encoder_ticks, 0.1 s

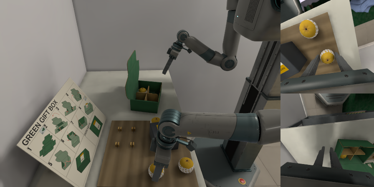R joints -6 -8 5 130 0 -101 7, 459 -210 116, 39 8 -92, 21 96 17, 22. L joints 27 52 -41 83 56 -71 6, 574 481 43, 13 -3 -99, 22 98 0, 66. Torso joints 927. Base. Camera 635 897 689, 0 -83 -56, -100 1 -1
1981,1953,2103,3527,2043,903,2127,22,2350,2641,1582,2995,2690,1238,2116,66,927,0,0,2048

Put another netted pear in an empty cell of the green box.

1981,1953,2103,3527,2043,903,2127,22,2349,2641,1581,2995,2691,1239,2116,63,927,0,0,2048
